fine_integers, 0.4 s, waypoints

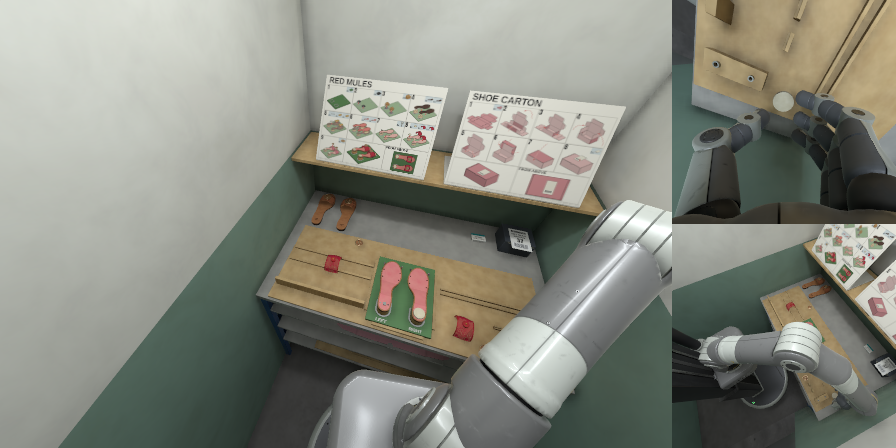R 446 -474 879, -1 1 -100, 98 19 -1, 32, tips 0 -32 176, 30 24 178, 0 23 178, -30 23 178. Base. Camera 19 168 1711, 67 10 -73, 15 -99 0
44638,-47357,87900,-19903,-24184,-20,3161,0,-3154,17616,3034,2361,17829,0,2337,17833,-3034,2305,17847,0,0,0

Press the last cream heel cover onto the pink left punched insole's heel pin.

44637,-47347,87478,-19972,-24217,21,2614,0,-2667,17516,3034,2250,17828,0,2323,17774,-3034,2302,17788,-1,0,-1
